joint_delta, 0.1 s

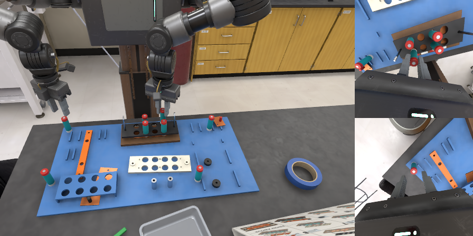R joints 108 42 -124 141 -66 -8 34, 357 -281 117, 0 0 -100, 51 86 0, 41. L joints 104 7 -116 122 -63 0 -9, 392 79 109, 0 1 -100, -51 -86 0, 20. Torso joints 839. Base. Camera 1005 12 662, -71 14 -69, 15 99 5

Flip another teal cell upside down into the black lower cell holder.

R463498494485506465487500 L491500496498503488500481 B500500500
